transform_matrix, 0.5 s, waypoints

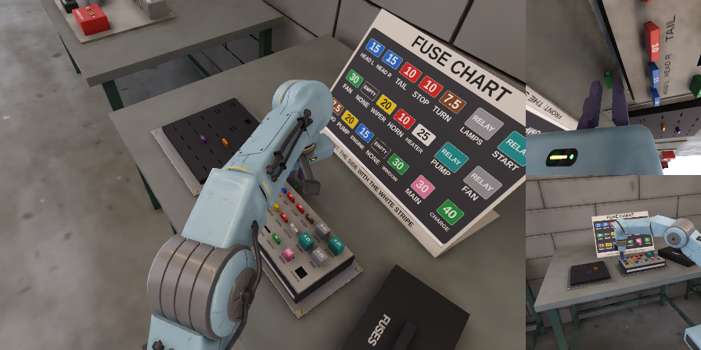R 564 393 28, 0 0 -100, -99 14 0, 17. Base. Camera 253 67 585, 37 51 -78, 82 -57 2
matrix: -0.142 -0.990 0.002 0.564 -0.990 0.142 0.003 0.393 -0.004 -0.001 -1.000 0.028; gripper: 0.017
base: 0.000 0.000 0.000

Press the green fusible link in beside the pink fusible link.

matrix: -0.137 -0.991 0.000 0.564 -0.990 0.137 0.009 0.393 -0.009 0.001 -1.000 0.013; gripper: 0.000
